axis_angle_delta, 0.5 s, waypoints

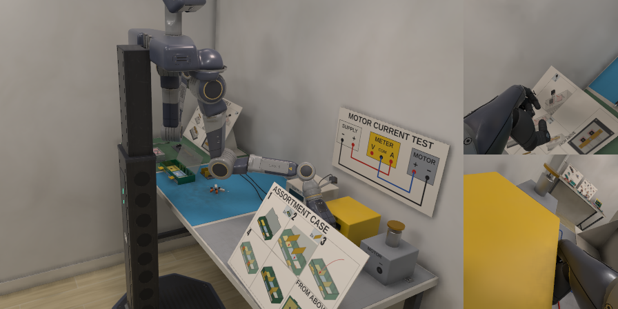R 410 -498 29, 4 0 -100, 0 -100 0, 0, tips 17 37 105, 19 56 107, 6 45 63, -10 43 56, -22 41 51. L 358 443 262, 26 22 -94, -96 4 -26, 12, tips 17 -28 106, 17 -66 108, 6 -43 74, -10 -41 66, -22 -39 59. Base. Camera -424 -1477 811, 40 84 -36, 91 -41 4

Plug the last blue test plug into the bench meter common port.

right position: 1.3 0.3 0.2; rotation: -0.12 -0.27 0.96 0.9; thumb: 0.5 1.8 -0.9; index: 0.5 -2.0 -1.6; middle: 0.0 0.0 0.0; ring: 0.0 0.0 0.1; little: 0.1 -0.1 0.1
left position: 0.1 0.0 -0.1; rotation: -0.57 0.82 0.05 0.1; gripper: 1.3; thumb: 0.0 0.1 0.1; index: 0.0 -0.1 0.0; middle: 0.0 0.0 -0.1; ring: 0.0 0.0 0.0; little: 0.0 -0.1 -0.1
base: 0.0 0.0 0.0
